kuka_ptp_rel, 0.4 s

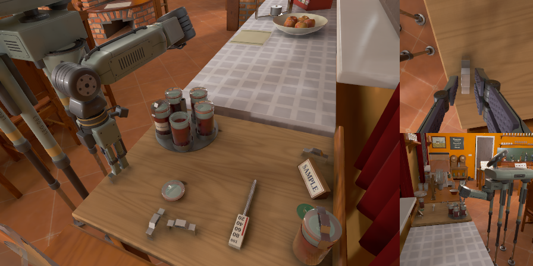R joints -37 107 74 136 -113 -88 1, 482 -183 53, 0 0 -100, 98 -21 0, 26. Torso joints 542. Base. Camera 888 -457 504, -34 67 -66, 91 40 -7

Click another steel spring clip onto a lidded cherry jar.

PTP_REL {A1 0.25, A2 -0.52, A3 1.32, A4 0.42, A5 1.30, A6 0.61, A7 -0.31}
